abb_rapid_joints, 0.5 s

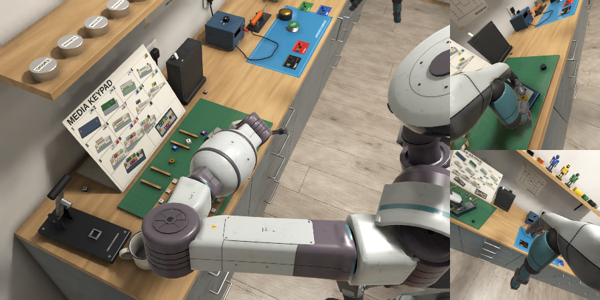R joints 102 132 -47 130 112 -70 12, 327 -561 405, 0 0 -100, 100 -9 0, 119, tips 21 -14 152, 30 130 154, 6 130 155. L joints 116 27 -104 120 49 -57 64, 582 -131 40, -2 0 -100, -73 69 1, 6, tips 24 -39 133, 27 -77 136, 9 -54 92. Torso joints 440. Camera 262 696 1097, 27 -58 -77, -90 -43 1
T_ROB_R: MoveAbsJ [101.9,131.7,-46.8,129.7,111.8,-70.3,11.7], vmax, fine, tool0;
T_ROB_R: g_MoveTo 119.0;
T_ROB_R: Set_thumb [21.3,-13.6,151.9];
T_ROB_R: Set_index [29.9,129.6,153.6];
T_ROB_R: Set_middle [5.8,130.3,154.5];
T_ROB_L: MoveAbsJ [115.9,26.7,-104.5,120.1,48.6,-57.0,64.3], vmax, fine, tool0;
T_ROB_L: g_MoveTo 6.2;
T_ROB_L: Set_thumb [24.0,-39.2,133.2];
T_ROB_L: Set_index [26.7,-77.1,135.6];
T_ROB_L: Set_middle [8.9,-54.5,91.8];
Set_torso [439.7];

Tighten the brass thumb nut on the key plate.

T_ROB_R: MoveAbsJ [101.9,131.7,-46.7,129.8,111.8,-70.3,11.8], vmax, fine, tool0;
T_ROB_R: Set_thumb [21.2,-13.5,151.9];
T_ROB_R: Set_index [30.0,129.5,153.6];
T_ROB_L: MoveAbsJ [110.5,17.5,-99.6,120.2,43.3,-93.9,106.7], vmax, fine, tool0;
T_ROB_L: g_MoveTo 6.0;
T_ROB_L: Set_thumb [24.3,-38.8,133.0];
T_ROB_L: Set_index [26.7,-76.4,135.5];
T_ROB_L: Set_middle [8.9,-54.5,91.9];
